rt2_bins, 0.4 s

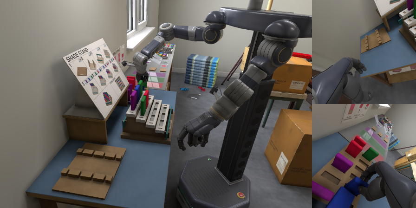R 462 -395 99, 3 7 -100, -44 -90 -8, 11, tips 15 35 123, 24 60 125, 7 61 124, -10 40 62, -21 40 56. L 503 328 182, 0 0 -100, -98 21 0, 58, tips 15 -10 124, 24 -84 126, 7 -83 126, -10 -40 66, -21 -39 60. Base. Camera 860 795 644, -35 -81 -47, -92 38 5

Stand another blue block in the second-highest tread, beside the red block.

0 125 127 156 126 127 135 255 128 120 133 129 131 130 128 131 131 128 128 126 128 128 126 128 128 128 128 128 128 100 128 128 128 128 128 128 128 128 128 128 128 128 128 128 128 128 128 128
